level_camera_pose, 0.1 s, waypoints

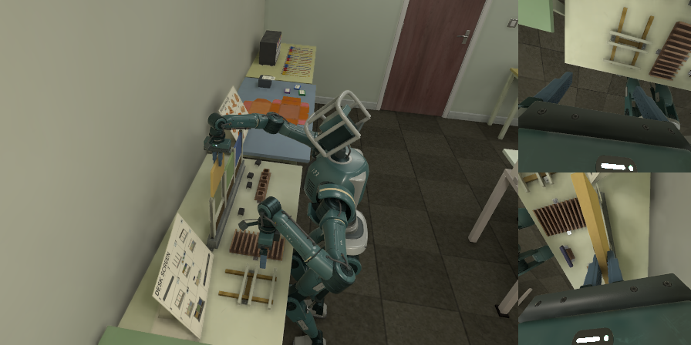R -139 934 1360, 0 100 0, -99 0 16, 12. L 73 990 893, 0 100 0, 16 0 99, 110. Base. Camera 1342, 3 58 81, 100 -5 0
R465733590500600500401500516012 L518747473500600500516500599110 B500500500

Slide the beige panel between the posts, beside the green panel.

R465735590500600500401500515000
